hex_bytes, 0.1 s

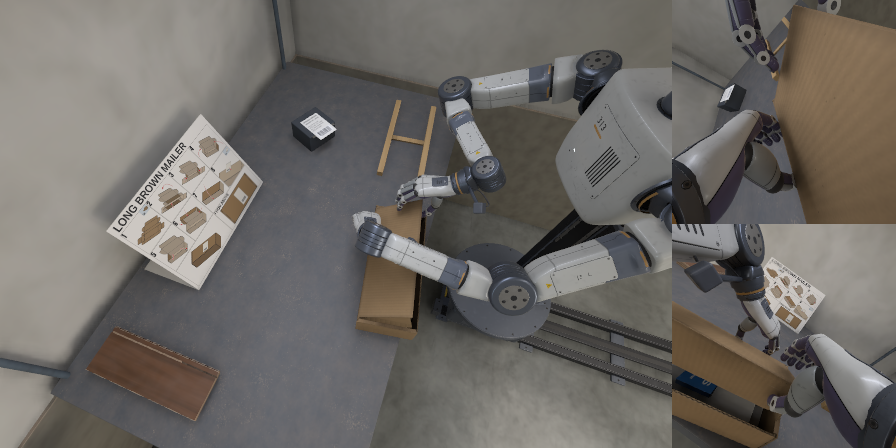R 213 838 535, -33 94 -7, -93 -32 18, 57, tips 15 12 124, 21 84 125, 4 84 125, -13 84 121, -27 86 109. L 87 916 489, -13 99 3, -13 1 -99, 60, tips 15 -9 125, 21 -84 125, 4 -83 125, -13 -84 122, -27 -86 109. Base. Camera 982, 0 86 50, 100 0 0

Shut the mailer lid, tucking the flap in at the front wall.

7F87C783482680880B94B8008008008008008008008008008008008008008008008008008008008008005FC800800800800800800800800800800800800800800800800800800
